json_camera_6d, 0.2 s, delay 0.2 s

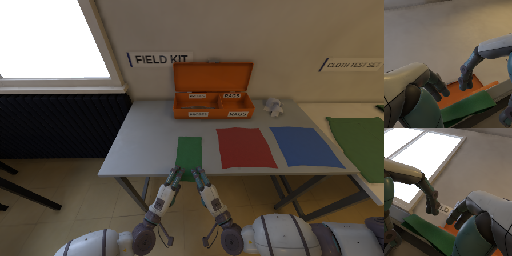R 26 248 659, -39 -30 87, -18 -90 -39, 84, tips 22 6 153, 30 110 155, 6 110 154. L -60 244 657, 39 -31 87, -15 90 40, 84, tips 21 -6 153, 30 -110 155, 5 -111 154. Base. Head 0 45. Camera 1448, 0 -71 -71
{"right": {"position": [0.026, 0.248, 0.659], "rotation": [-0.902, 0.314, -0.298, -0.184, -0.901, -0.393], "gripper": 0.084, "thumb": [0.022, 0.006, 0.153], "index": [0.030, 0.110, 0.155], "middle": [0.006, 0.110, 0.154]}, "left": {"position": [-0.060, 0.244, 0.657], "rotation": [0.908, 0.287, -0.306, -0.153, 0.905, 0.398], "gripper": 0.084, "thumb": [0.021, -0.006, 0.153], "index": [0.030, -0.110, 0.155], "middle": [0.005, -0.111, 0.154]}, "base": [0.000, 0.000, 0.000], "head": [0.001, 0.786]}

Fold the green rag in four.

{"right": {"position": [0.027, 0.241, 0.666], "rotation": [-0.902, 0.312, -0.300, -0.176, -0.897, -0.405], "gripper": 0.082, "thumb": [0.022, 0.007, 0.153], "index": [0.030, 0.109, 0.155], "middle": [0.006, 0.109, 0.154]}, "left": {"position": [-0.061, 0.237, 0.664], "rotation": [0.908, 0.290, -0.303, -0.146, 0.896, 0.420], "gripper": 0.082, "thumb": [0.021, -0.007, 0.153], "index": [0.030, -0.109, 0.154], "middle": [0.005, -0.109, 0.154]}, "base": [0.000, 0.000, 0.000], "head": [0.001, 0.786]}
